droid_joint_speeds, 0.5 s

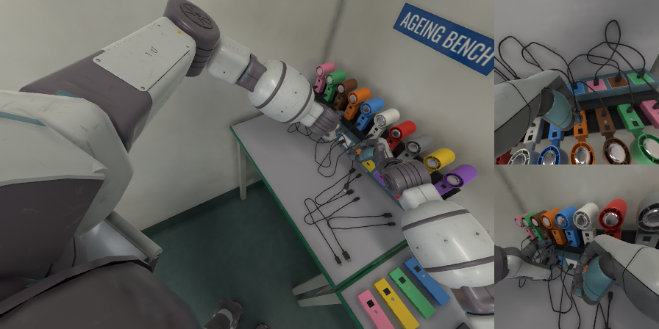R joints 41 33 -49 97 24 -41 84, 742 -20 108, 18 68 -71, 97 -25 0, 0, tips 24 47 133, 28 62 135, 9 56 79. L joints 93 29 -120 86 18 -34 -73, 865 78 130, 98 -17 -7, 10 17 98, 0, tips 21 -44 153, 25 -66 155, 9 -55 79. Torso joints 555. Base. Camera 108 38 743, 47 31 -82, 54 -84 0

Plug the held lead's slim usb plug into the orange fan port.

[0.00, 0.00, 0.00, 0.00, 0.00, 0.00, 0.00, 1.00, 0.000, 0.000, 0.000, 0.000, 0.000, 0.000, 0.000, 0.000, 0.000, 0.00, -0.02, 0.00, -0.02, 0.02, 0.01, -0.01, 1.00, 0.000, 0.000, 0.000, 0.000, 0.000, 0.000, 0.000, 0.000, 0.000, 0.000, 0.000, 0.000, 0.000]
